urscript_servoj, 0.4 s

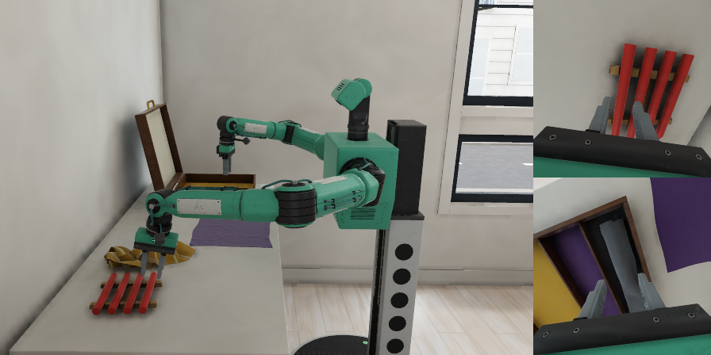R joints 95 66 -83 106 -85 100 -129, 544 -384 177, 1 0 -100, 17 99 0, 48. L joints 100 55 -105 79 92 -74 -64, 701 441 86, 19 0 -98, 98 4 19, 34. Torso joints 576. Base. Camera 405 1667 686, -2 -97 -25, -100 1 2
servoj([1.6612, 1.1501, -1.4413, 1.8531, -1.4807, 1.7523, -2.2584]) # right
rq_move(143) # right
servoj([1.7402, 0.9630, -1.8409, 1.3860, 1.6119, -1.2868, -1.1086]) # left
rq_move(177) # left
set_torso([0.576])
set_base([0.000, 0.000, 0.0000])

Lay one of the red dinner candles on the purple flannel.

servoj([1.7060, 0.9398, -1.8409, 1.3779, 1.5977, -1.2579, -1.0802]) # left
rq_move(184) # left
set_base([0.000, 0.000, 0.0001])
